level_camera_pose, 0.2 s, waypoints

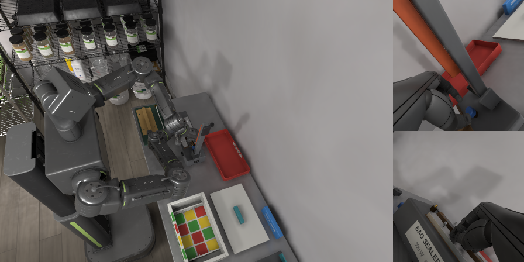R -28 1052 794, 38 81 45, 51 -59 63, 0, tips 10 44 102, 18 44 106, 4 48 106, -11 40 103, -23 40 92. L 56 1020 669, 0 100 0, -98 0 -18, 12, tips 13 -22 104, 13 -57 105, 6 -36 63, -9 -34 55, -18 -33 50. Base. Camera 1978, 5 80 59, 100 -7 0
R493763449538581545551441563000t500500500i500500500m500500500r500500500l500500500 L514755417500600500402500482012t500500500i500500500m500500500r500500500l500500500 B500500500

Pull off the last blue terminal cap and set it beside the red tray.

R493765449537582544552443564000t503500500i500495498m500495499r501498500l501500500 L514755418499600500402499482012t500499500m500500499r500501499l500499499
